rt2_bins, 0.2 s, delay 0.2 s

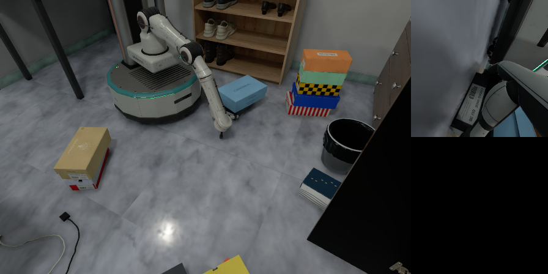R 465 233 38, -16 91 -39, -98 -18 -1, 136, tips 23 -28 168, 29 158 171, 5 161 169, -17 161 166, -40 152 143. Base. Camera 1366 -721 1060, -55 46 -70, 66 75 -2

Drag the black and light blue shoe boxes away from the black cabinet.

0 128 128 128 128 128 128 0 128 128 128 128 128 128 128 128 128 128 128 128 128 128 128 123 129 130
